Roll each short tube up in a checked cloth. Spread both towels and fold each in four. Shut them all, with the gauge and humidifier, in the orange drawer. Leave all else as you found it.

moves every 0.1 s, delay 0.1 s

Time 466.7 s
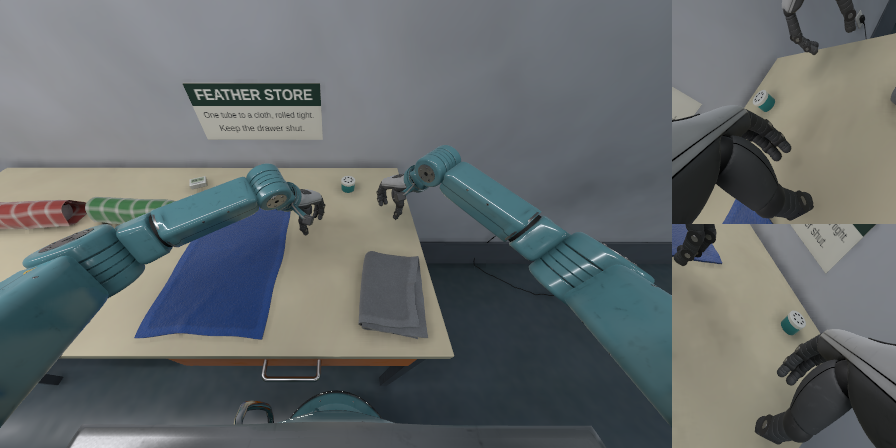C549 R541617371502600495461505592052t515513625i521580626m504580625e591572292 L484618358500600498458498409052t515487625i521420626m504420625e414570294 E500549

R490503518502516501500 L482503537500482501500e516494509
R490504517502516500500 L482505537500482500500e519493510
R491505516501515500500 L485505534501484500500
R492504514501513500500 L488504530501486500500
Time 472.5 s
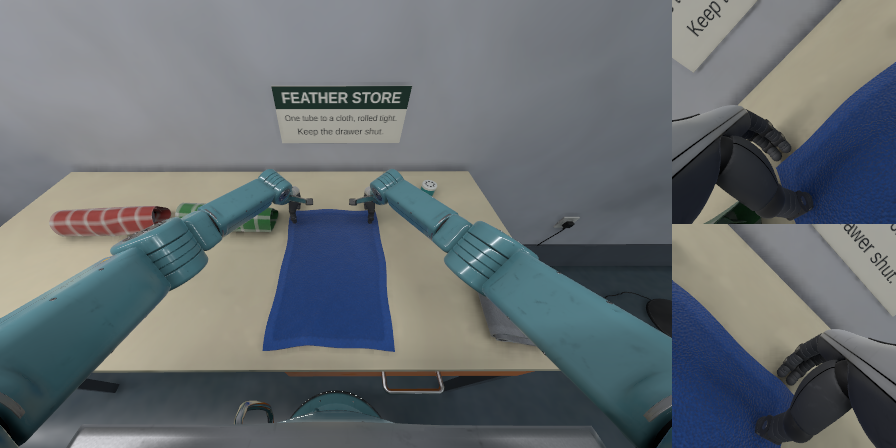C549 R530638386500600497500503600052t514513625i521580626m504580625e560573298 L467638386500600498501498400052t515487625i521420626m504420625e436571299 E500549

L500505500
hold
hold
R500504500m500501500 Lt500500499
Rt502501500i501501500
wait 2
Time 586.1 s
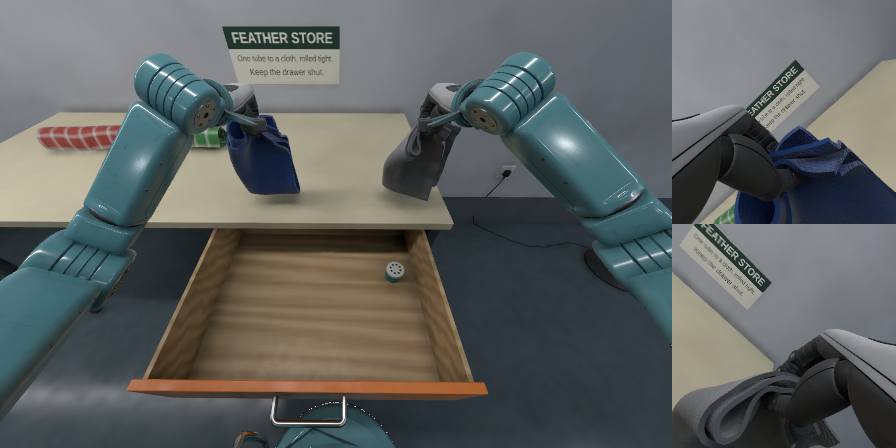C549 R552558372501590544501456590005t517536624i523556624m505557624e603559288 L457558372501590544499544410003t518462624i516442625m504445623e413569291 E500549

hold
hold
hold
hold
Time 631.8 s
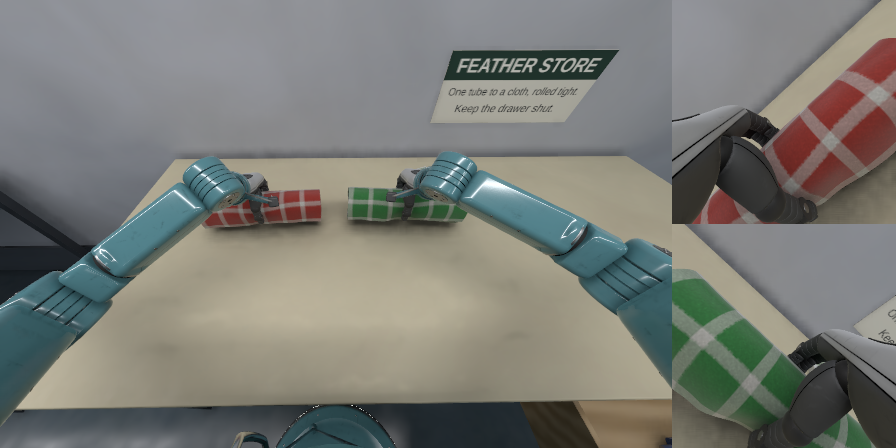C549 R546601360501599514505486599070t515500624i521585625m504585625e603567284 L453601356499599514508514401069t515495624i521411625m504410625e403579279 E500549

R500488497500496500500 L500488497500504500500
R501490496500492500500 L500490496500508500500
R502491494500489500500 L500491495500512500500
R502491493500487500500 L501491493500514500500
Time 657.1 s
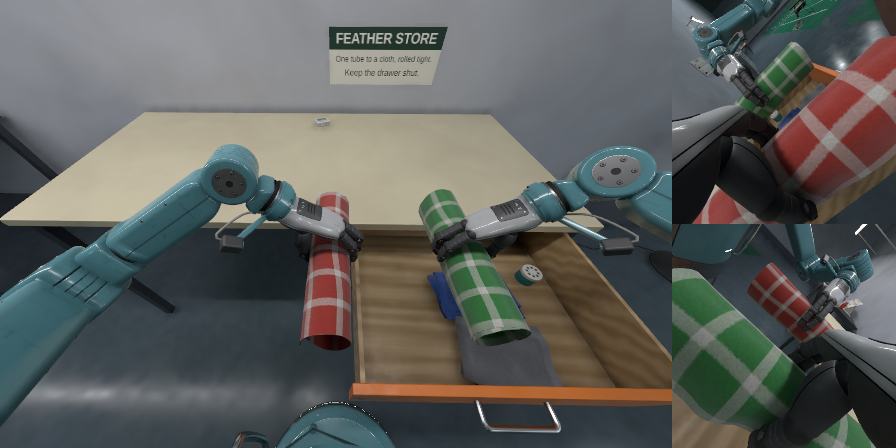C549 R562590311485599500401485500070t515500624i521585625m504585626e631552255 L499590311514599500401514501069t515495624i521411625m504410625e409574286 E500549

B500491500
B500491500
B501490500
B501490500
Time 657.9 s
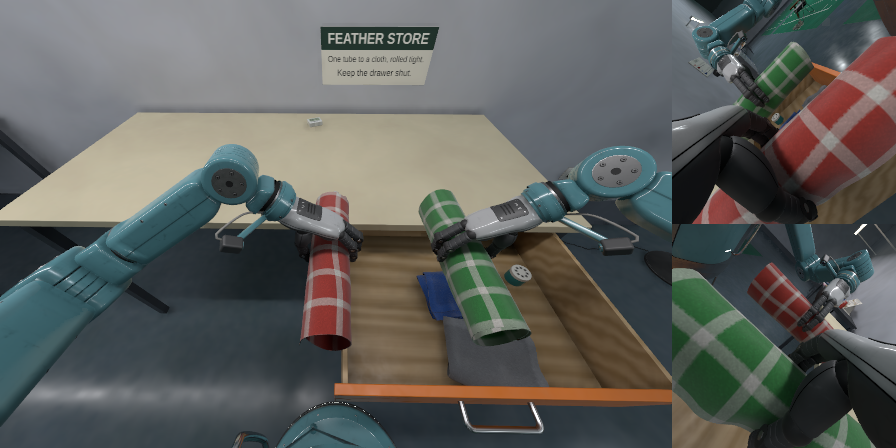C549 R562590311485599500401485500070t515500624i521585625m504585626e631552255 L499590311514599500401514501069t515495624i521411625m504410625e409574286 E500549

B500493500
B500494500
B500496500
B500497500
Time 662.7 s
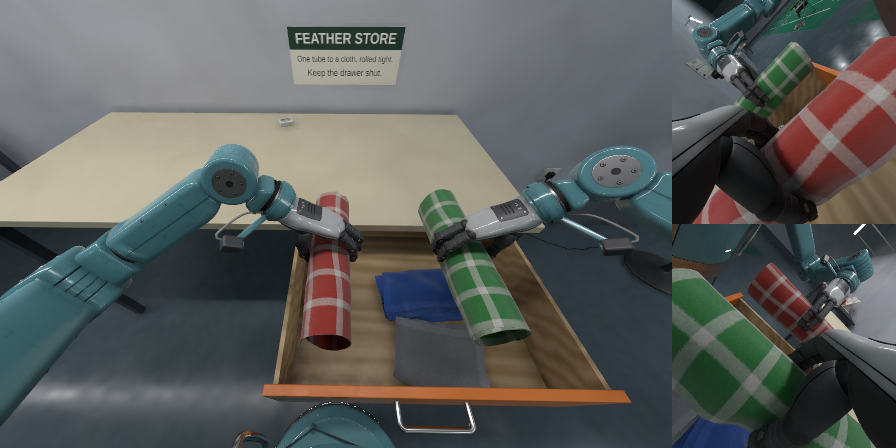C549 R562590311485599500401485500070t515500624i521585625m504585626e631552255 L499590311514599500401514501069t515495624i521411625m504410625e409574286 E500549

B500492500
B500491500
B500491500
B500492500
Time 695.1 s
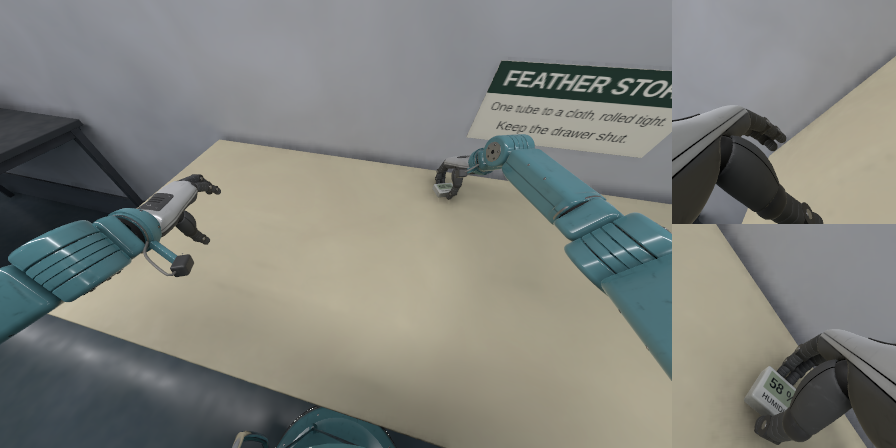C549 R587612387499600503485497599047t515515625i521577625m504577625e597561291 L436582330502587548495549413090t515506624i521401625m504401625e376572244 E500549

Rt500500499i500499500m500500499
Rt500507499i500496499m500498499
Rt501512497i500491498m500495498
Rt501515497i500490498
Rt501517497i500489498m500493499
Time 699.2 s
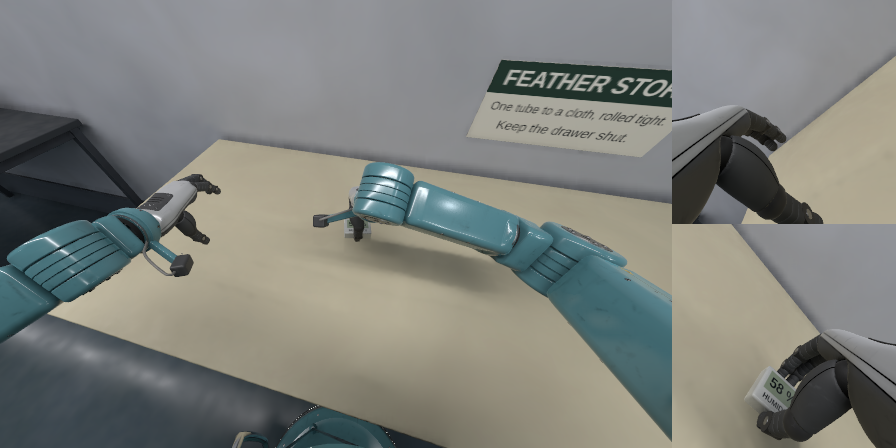C549 R514596334500600504500496600040t516518624i521573625m504573626e583569294 L436582330502588548495548413090t515506624i521401625m504401625e376572244 E500549

B474499492
B466499490
B458499487
B451498485
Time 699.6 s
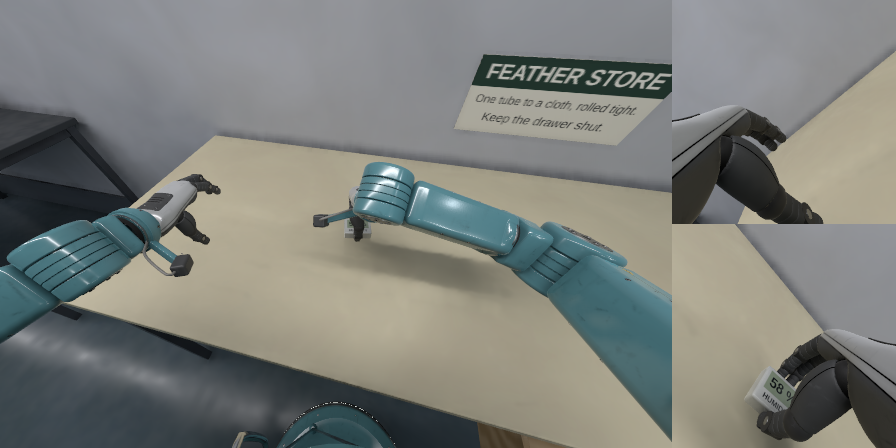C549 R514596334500600504500496600040t516518624i521573625m504573626e582569296 L436582330502588548495548413090t515506624i521401625m504401625e376572246 E500549

B446498484
B441498482
B437498481
B435499480
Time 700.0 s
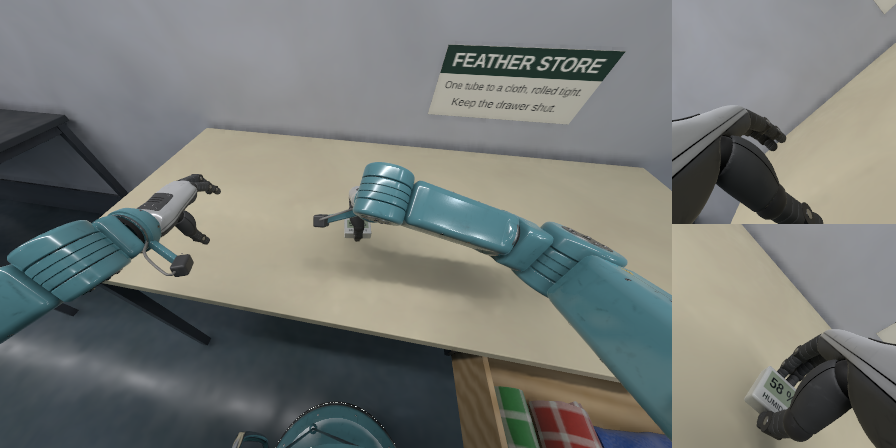C549 R514596334500600504500496600040t516518624i521573625m504573626e582569298 L436582330502587548495548413090t515506624i521401625m504401625e376572247 E500549

B433499480
B433498480
B433498480
B435498480
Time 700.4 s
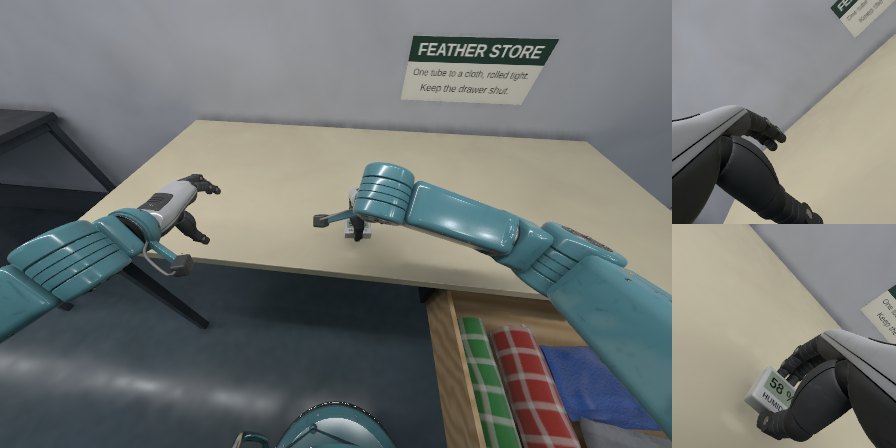C549 R514596334500600504500496600040t516518624i521573625m504573626e582569298 L436582330502587549495549413090t515506624i521401625m504401625e376572247 E500549

B439498481
B443499483
B448499484
B454499486
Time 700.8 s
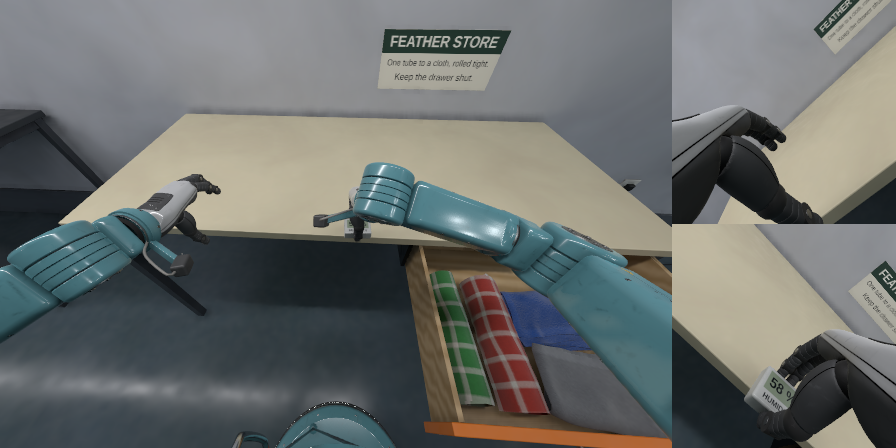C549 R514596334500600504500496600040t516518624i521573625m504573626e582569297 L436582330502587549495549413090t515506624i521401625m504401625e376572247 E500549

B461498488
B469498490
B477499493
B485500496
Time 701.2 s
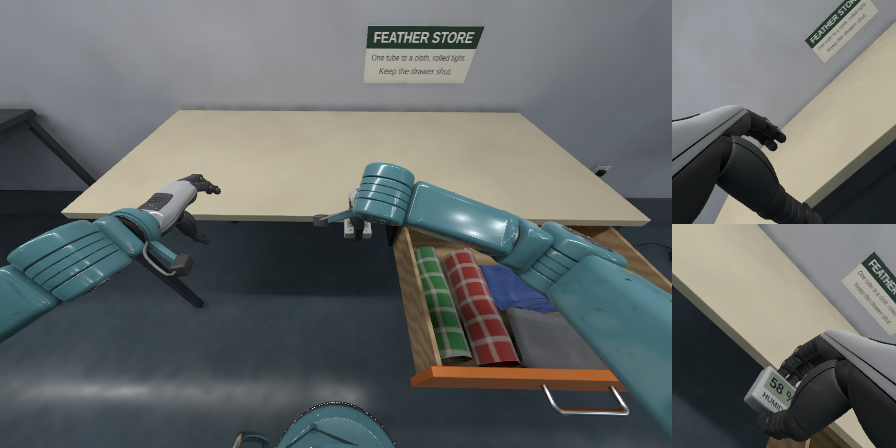C549 R514595334500600504500496600040t516518624i521573625m504573626e582569296 L436582330502587549495549413090t515506624i521401625m504401625e376572246 E500549

hold
B499497500
B500492500
Ri499489498m500493498 B499485500
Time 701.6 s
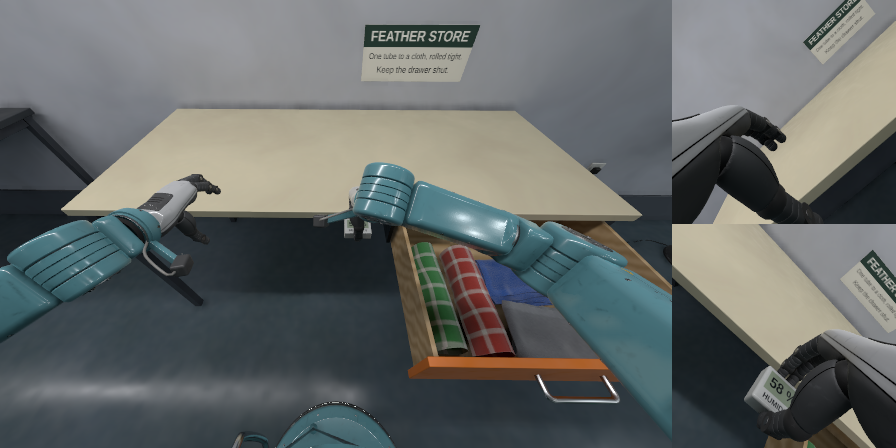C549 R514596334501600504500496600040t516518624i521573625m504573626e583569294 L437582330503587548495548413090t515506624i521401625m504401625e376572244 E500549

B498479499
B497473499
B497467500
B496462500
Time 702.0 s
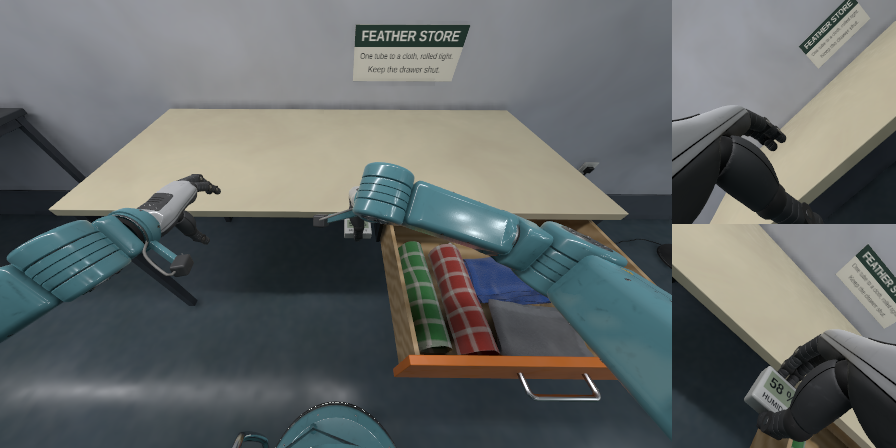C549 R514596334501600504500496600040t516518624i521572625m504573626e581569294 L436582330503587548495549413090t515506624i521401625m504401625e375572244 E500549

B496457500
B496452500
B496448500
B495444499
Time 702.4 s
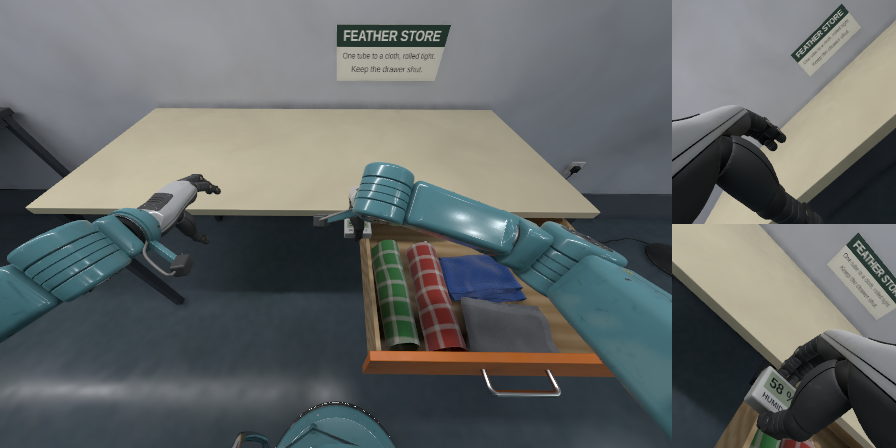C549 R514596334500600504500496600040t516518624i521572625m504573626e580569294 L436582330502587548495549413090t515506624i521401625m504401625e373572244 E500549

B495440499
B495437500
B495434500
B494432499
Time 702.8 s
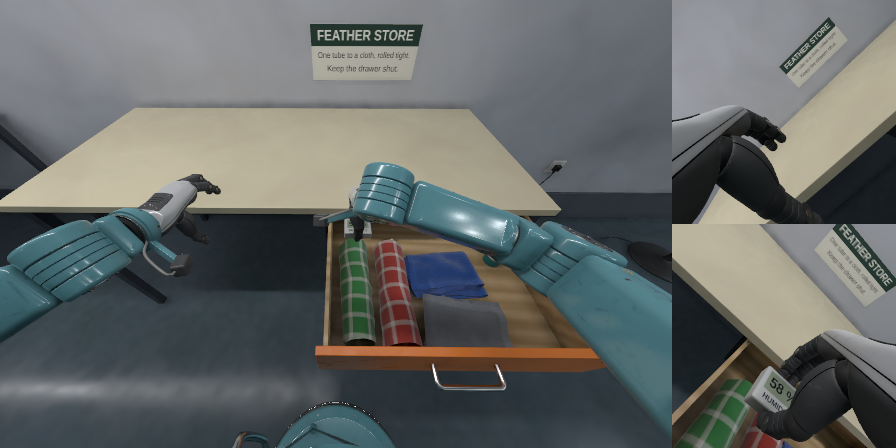C549 R514596334500600504500496600040t516518624i521572625m504573626e579569294 L436582330502587548495549413090t515506624i521401625m504401625e373572245 E500549

B494431499
B494430500
B494430500
B494430499
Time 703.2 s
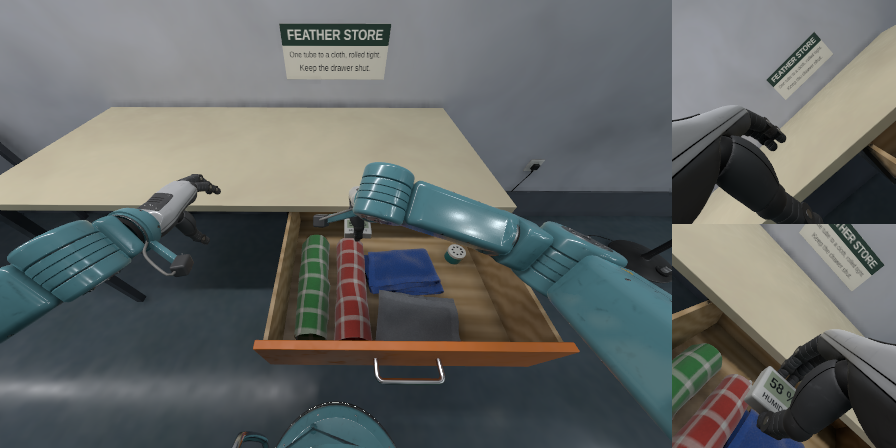C549 R514596334500600504500496600040t516518624i521572625m504573626e579569294 L436582330502587548495549413090t515506624i521401625m504401625e372572245 E500549

B494430499
B494432500
B495434500
B495436499
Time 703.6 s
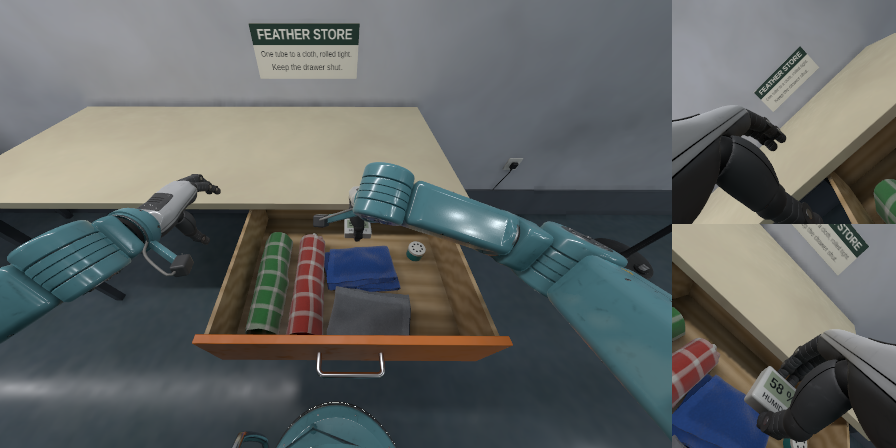C549 R514596334500600504500496600040t516518624i521572625m504573626e579569294 L436582330502587548495549413090t515506624i521401625m504401625e372572245 E500549

B495438499
B495442500
B495446500
B496450500
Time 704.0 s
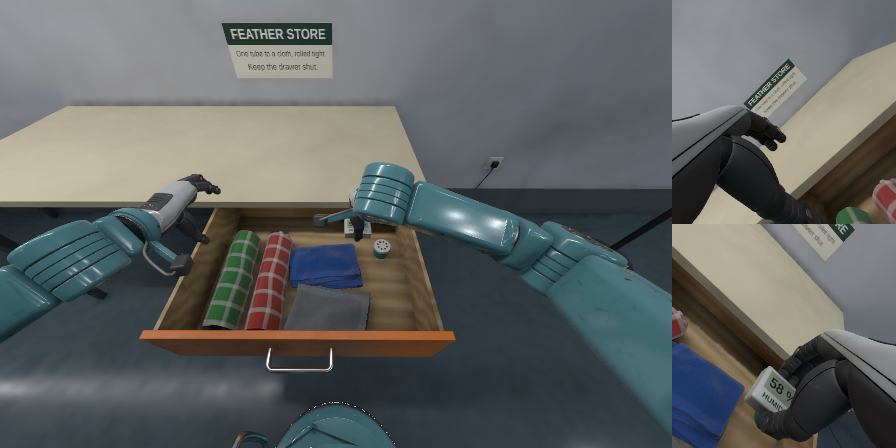C549 R514596334500600504500496600040t516518624i521572625m504573626e580569294 L436582330502587548495549413090t515506624i521401625m504401625e373572245 E500549

B496454499
B497459499
B497465500
B498471500
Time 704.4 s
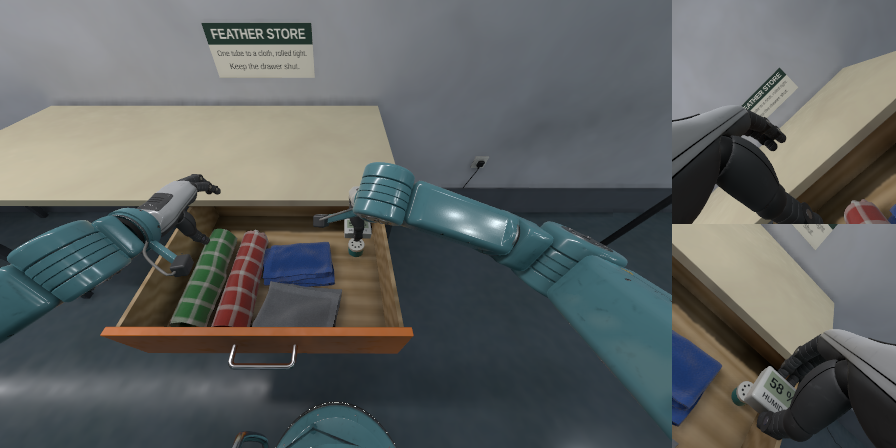C549 R514596334500600504500496600040t516518624i521572625m504573626e581569294 L436582330502587549495549413090t515506624i521401625m504401625e374572245 E500549

B498477500
B498482500
B499488500
B500495500
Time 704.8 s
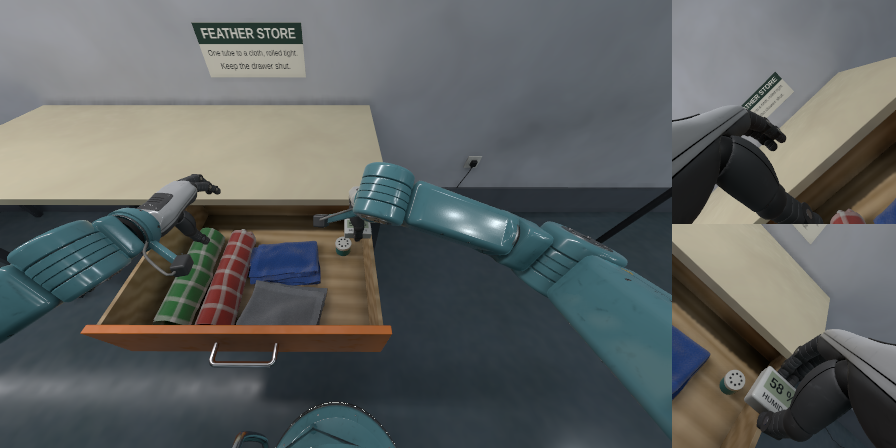C549 R514596334500600504500496600040t516518624i521572625m504573626e582569294 L436582330502587548495549413090t515506624i521401625m504401625e375572244 E500549

hold
hold
hold
hold
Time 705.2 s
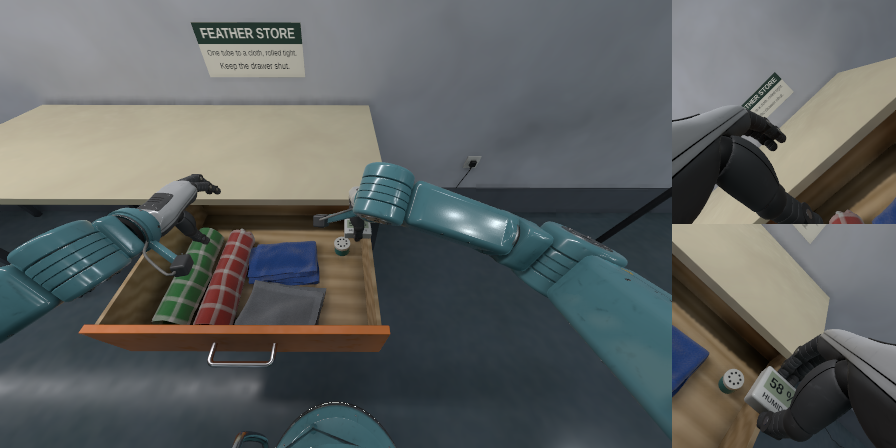C549 R514596334500600504500496600040t516518624i521572625m504573626e583569294 L436582330502587548495549413090t515506624i521401625m504401625e376572244 E500549

hold
R496508501
R492518502
R488528503
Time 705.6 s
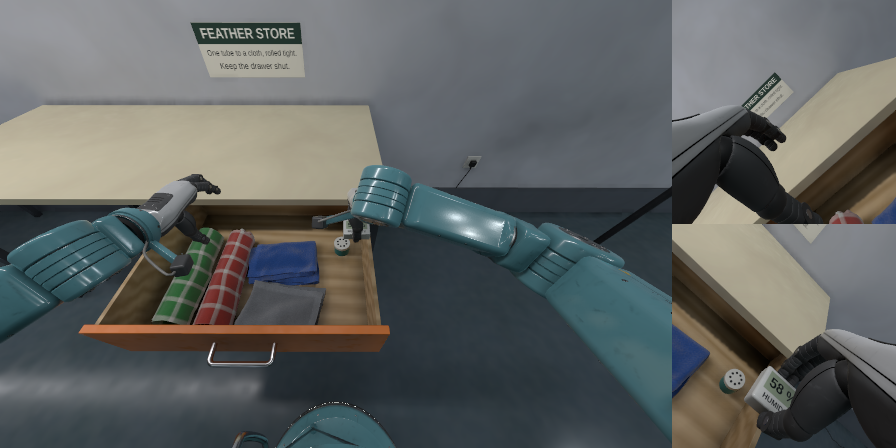C549 R513598334500600504500496600040t516518624i521572625m504573625e582569294 L436582330502587548495549413090t515506624i521401625m504401625e376572244 E500549

R486533503
R488536502
R492536502
R495536501e498512493
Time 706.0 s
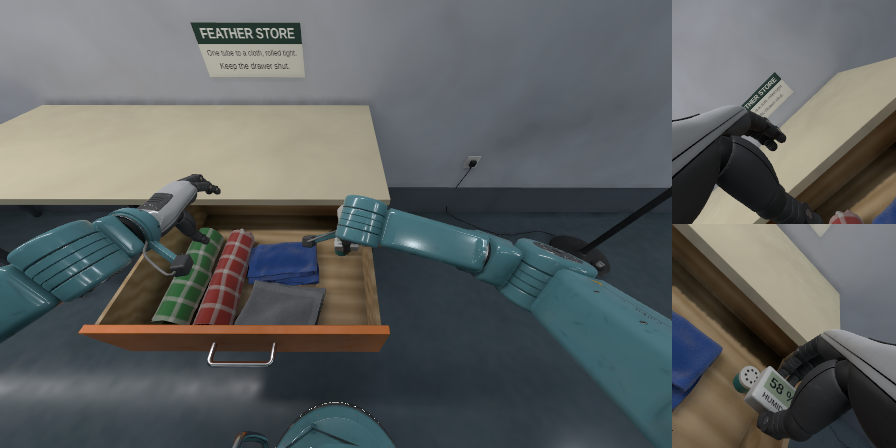C549 R508612335501600503500497600040t516518624i521572625m504573625e578576292 L436582330502587548495548413090t515506624i521401625m504401625e376572244 E500549

R497537501t500516498e499511493
R498536501
R498535501
R499533500
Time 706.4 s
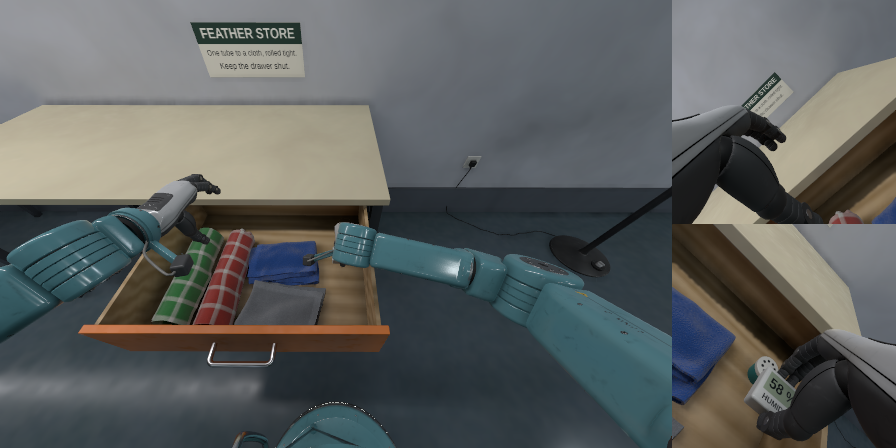C549 R506628336501600503500497600040t515517625i521572625m504572625e577581288 L436582330502587548495549413090t515506624i521401625m504401625e376572244 E500549

R500531500
R500529500
R500527500e497507495
R500526500e497506496
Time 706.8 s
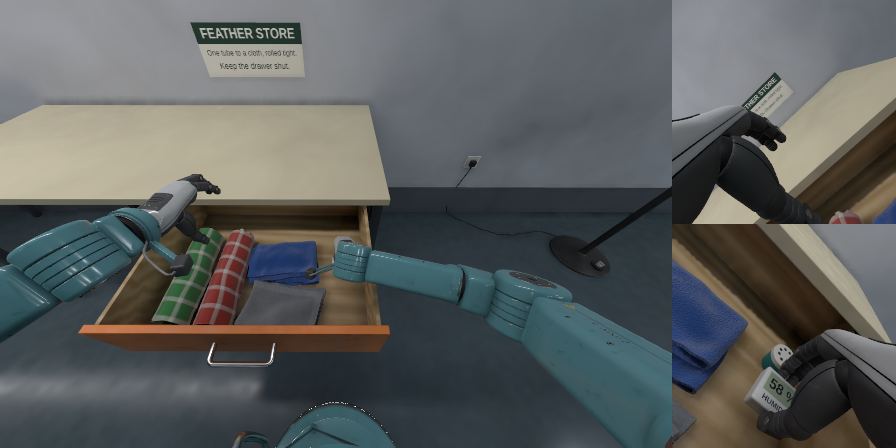C549 R506641336501600503500497600040t515517625i521572625m504572625e575586285 L436582330502587548495549413090t515506624i521401625m504401625e376572244 E500549

R500524500e496506495
R500521499
R500516500
R500512500
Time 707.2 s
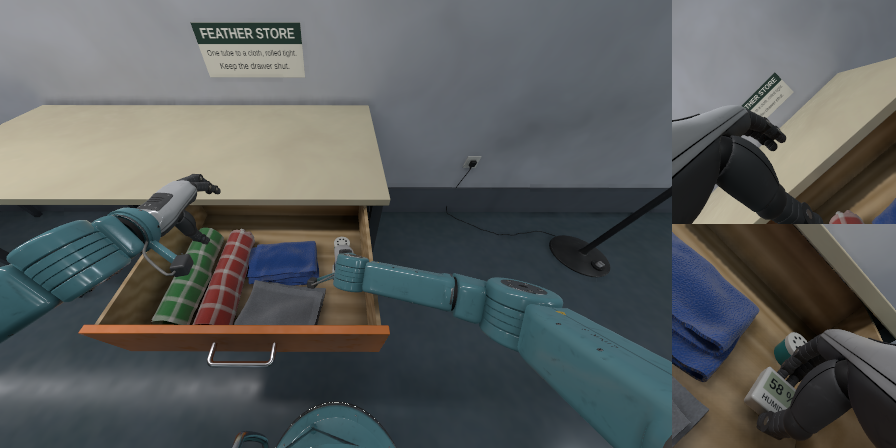C549 R506651336500600504500496600040t515517625i521572625m504572625e573589283 L436582330502587549495549413090t515506624i521401625m504401625e376572244 E500549

R500508500
R500504500
hold
hold
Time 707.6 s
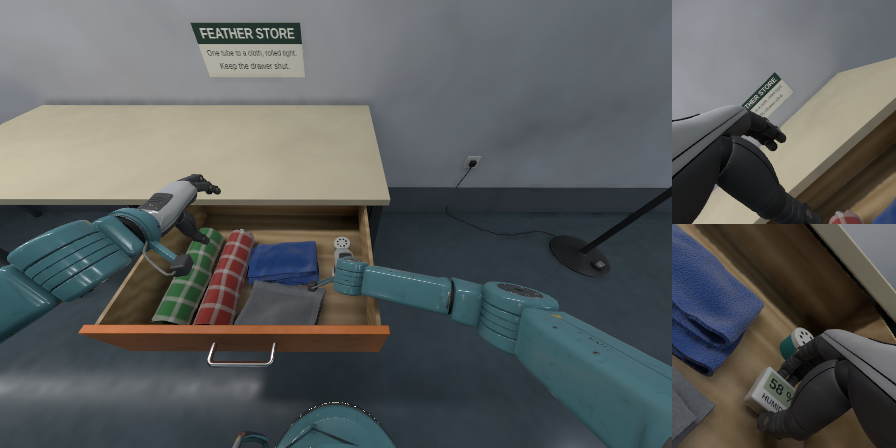C549 R506654336500600504500496600040t515517625i521572625m504572625e572590282 L436582330502587548495549413090t515506624i521401625m504401625e376572244 E500549

hold
R500501500
R500502500
R500503500
R500503500500500501500
R500503500
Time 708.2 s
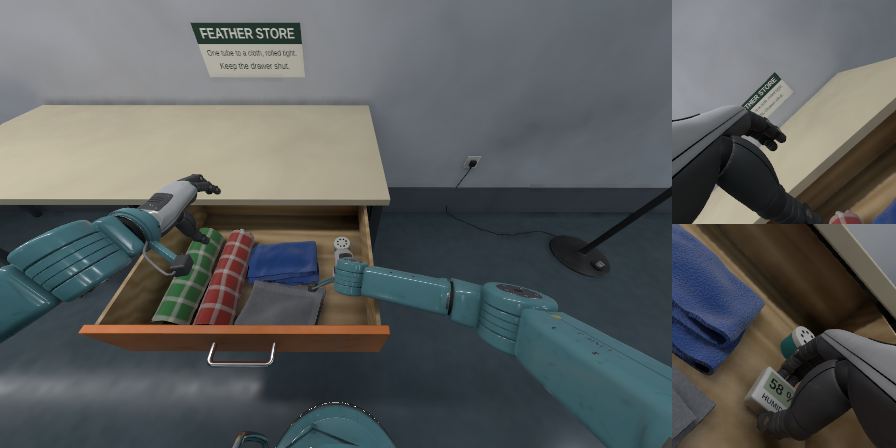C549 R506655336500600504500496600040t515517625i521572625m504572625e572590282 L436582330502587548495549413090t515506624i521401625m504401625e376572244 E500549

R500503500
R499503500
R499503500
R500503500
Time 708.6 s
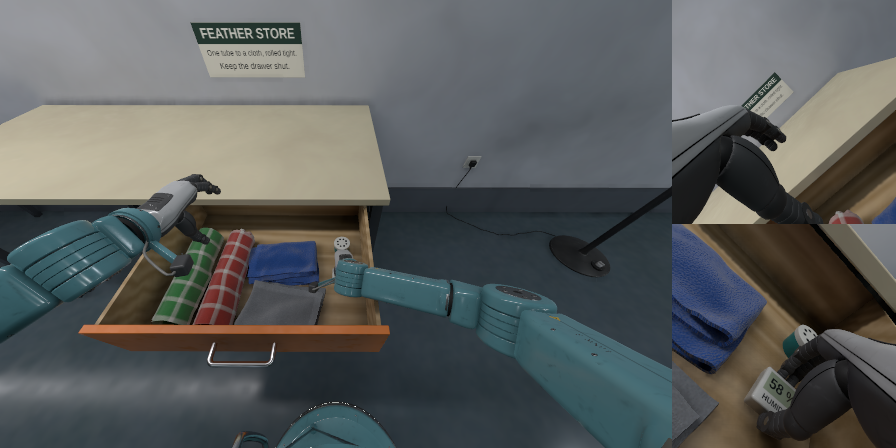C549 R506656336500600504500496600040t515517625i521572625m504572625e572591281 L436582330502587548495549413090t515506624i521401625m504401625e376572244 E500549

hold
R500501499
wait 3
Rt501509499i500495499m500497499
Rt500499500i500499500m500499500
Ri500501500m500501500
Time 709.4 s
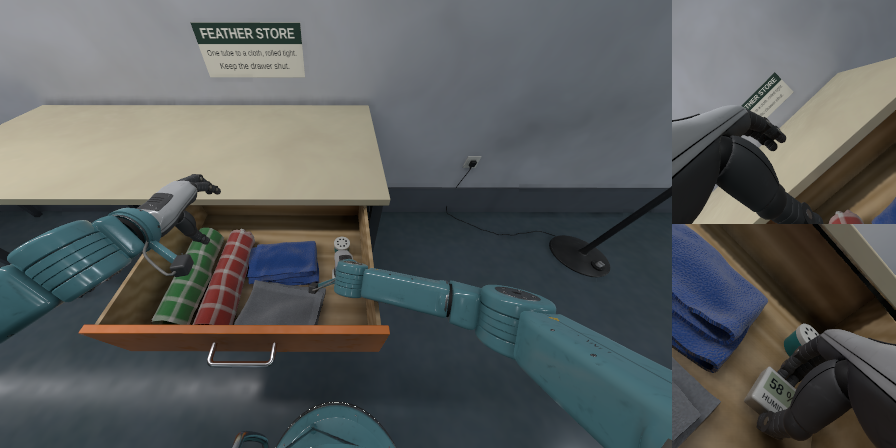C549 R506656336500600504500496600040t515517625i521572625m504572625e572591281 L436582330502587548495549413090t515506624i521401625m504401625e376572244 E500549

Rt500499500i500502500m500502500
R500501500t500499500i500502500m500503500
Rt500498500i500503500m500503500
Rt500492500i500509500m500508500
